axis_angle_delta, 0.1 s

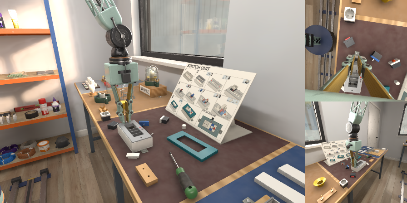R 643 -23 70, 0 0 -100, 100 -1 0, 13. Base. Camera 412 -710 390, 45 83 -33, 87 -48 -3

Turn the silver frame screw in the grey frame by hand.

position: -0.3 -2.3 0.1; rotation: 0.57 -0.75 0.32 0.2; gripper: 1.3
base: 0.0 0.0 0.0
